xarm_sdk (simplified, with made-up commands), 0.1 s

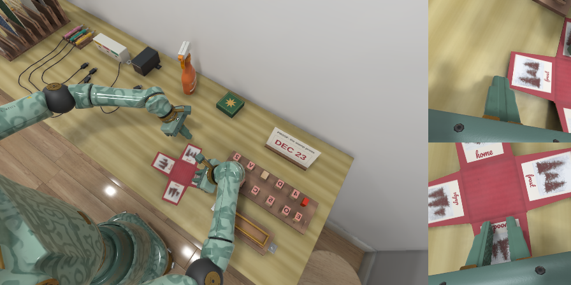R 501 -155 893, -20 55 -81, 94 35 0, 20. L 596 -21 924, 17 -48 -86, -94 -35 2, 0. Base. Camera 337 -372 1734, 34 28 -90, 66 -75 1
right.set_servo_cartesian([500.6, -155.3, 893.4, 180.0, -35.6, 110.5])
right.set_gripper_position(155)
left.set_servo_cartesian([595.6, -20.6, 924.2, 178.9, -30.8, -68.9])
left.set_gripper_position(0)
base.move(0.0, 0.0, 0.0)

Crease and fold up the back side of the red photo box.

right.set_servo_cartesian([499.5, -154.6, 885.9, 180.3, -35.2, 110.4])
left.set_servo_cartesian([600.2, -24.0, 895.5, 179.7, -32.0, -68.9])
